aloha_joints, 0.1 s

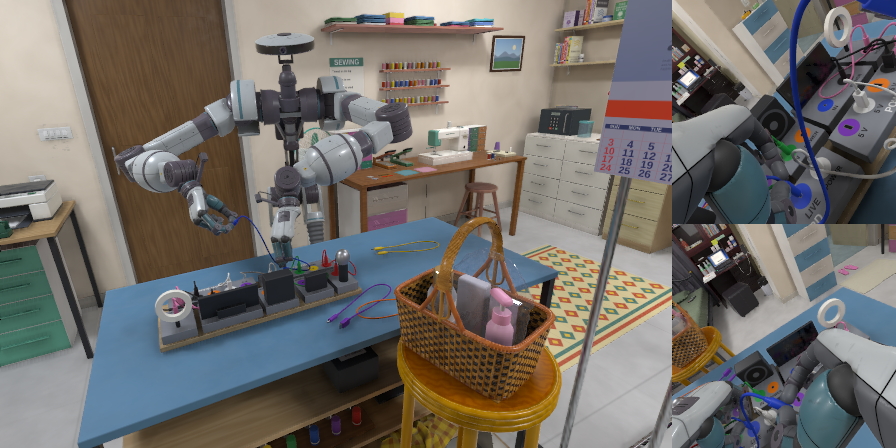R joints 53 63 -43 111 64 -43 83, 714 -236 190, 12 79 -60, 92 -32 -23, 0, tips 24 45 133, 28 69 136, 9 55 79. L joints 102 18 -107 91 42 -62 81, 774 -95 77, 6 4 -100, -98 18 -5, 0, tips 24 -46 133, 28 -67 136, 9 -56 79. Torso joints 519. Base. Camera 1792 -116 576, -92 16 -35, 19 98 -4
[1.783, 0.317, -1.872, 1.588, 0.732, -1.079, 1.414, 0.00, 0.024, -0.046, 0.133, 0.028, -0.067, 0.136, 0.009, -0.056, 0.079, 0.933, 1.104, -0.752, 1.941, 1.124, -0.749, 1.443, 0.00, 0.024, 0.045, 0.133, 0.028, 0.069, 0.136, 0.009, 0.055, 0.079, 0.519, 0.000, 0.000, 0.000]

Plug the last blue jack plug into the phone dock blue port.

[1.769, 0.313, -1.875, 1.576, 0.719, -1.072, 1.417, 0.00, 0.025, -0.053, 0.130, 0.029, -0.061, 0.132, 0.009, -0.056, 0.079, 0.934, 1.103, -0.752, 1.939, 1.126, -0.749, 1.442, 0.00, 0.025, 0.051, 0.130, 0.029, 0.061, 0.131, 0.009, 0.055, 0.079, 0.519, 0.000, 0.000, 0.000]
